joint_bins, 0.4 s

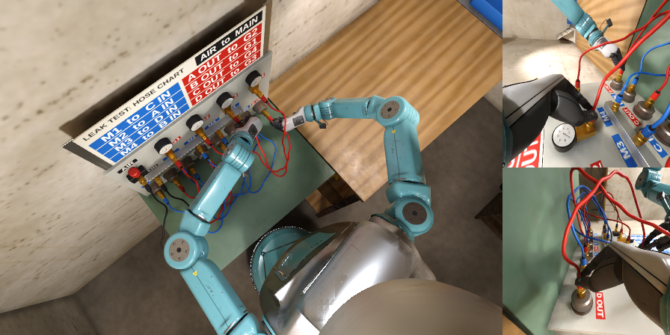R joints 85 50 -135 71 -137 -41 167, 550 -279 941, 72 24 -65, -8 96 26, 0, tips 18 38 125, 16 57 127, 6 43 71. L joints 82 5 -79 81 49 -50 -22, 563 -125 1138, 69 0 -72, 0 100 0, 0, tips 17 -35 125, 16 -52 126, 6 -44 65. Torso joints 413. Base. Camera 235 106 2104, 19 -16 -97, -64 -77 0

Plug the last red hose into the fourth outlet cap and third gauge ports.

131 133 127 135 127 130 126 33 127 120 128 127 136 128 128 128 129 130 129 129 134 127 124 132 36 126 146 132 125 106 132 128 128 132 128 128 128 128
